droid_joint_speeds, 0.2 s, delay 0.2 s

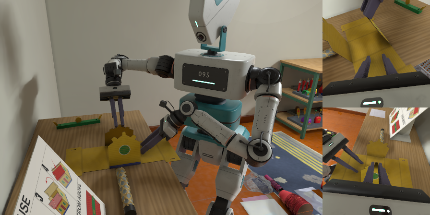R joints 128 97 -123 134 -81 53 -12, 408 -249 128, 47 52 -71, 74 -67 0, 15. L joints 48 10 -75 119 -151 75 34, 358 -165 19, 35 -62 -70, -87 -49 0, 44. Torso joints 255. Base. Camera 1148 394 579, -80 -48 -36, -52 86 1

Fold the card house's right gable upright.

[-0.69, -0.48, 0.15, -0.17, -0.50, -0.57, 0.41, 0.88, 0.03, -0.02, 0.02, 0.02, 0.03, 0.04, 0.01, 0.65, -0.017, 0.000, 0.000, 0.00]
